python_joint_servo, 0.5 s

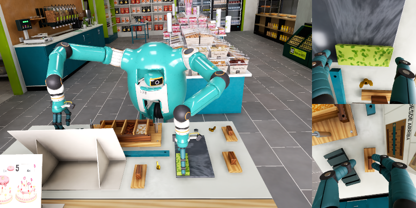R joints 110 73 -110 84 111 -70 25, 528 -358 146, -1 -1 -100, 100 1 -1, 37, tips 0 -28 145, 12 26 147, -12 26 147. L joints 82 51 -74 71 -93 79 46, 571 243 37, -1 0 -100, 99 16 -1, 126, tips 0 83 141, 12 -83 141, -12 -84 141. Torso joints 468. Base. Camera 1425 349 696, -89 -22 -40, -22 97 -5
right.servo_j([1.920, 1.267, -1.916, 1.461, 1.945, -1.228, 0.444])
right.gripper.move(0.037)
right.move_thumb(0.000, -0.028, 0.145)
right.move_index(0.012, 0.026, 0.147)
right.move_middle(-0.012, 0.026, 0.147)
left.servo_j([1.431, 0.886, -1.292, 1.233, -1.629, 1.379, 0.808])
left.gripper.move(0.126)
left.move_thumb(0.000, 0.083, 0.141)
left.move_index(0.012, -0.083, 0.141)
left.move_middle(-0.012, -0.084, 0.141)
torso.move(0.468)
base.move(0.000, 0.000, 0.000)

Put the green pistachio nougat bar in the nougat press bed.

right.servo_j([1.752, 1.230, -1.919, 1.229, 1.977, -1.124, 0.222])
right.gripper.move(0.046)
right.move_thumb(0.000, -0.033, 0.145)
right.move_index(0.012, 0.031, 0.147)
right.move_middle(-0.012, 0.031, 0.147)
left.servo_j([1.411, 0.881, -1.295, 1.230, -1.643, 1.351, 0.814])
left.move_thumb(0.000, 0.080, 0.143)
left.move_index(0.012, -0.074, 0.146)
left.move_middle(-0.012, -0.076, 0.145)
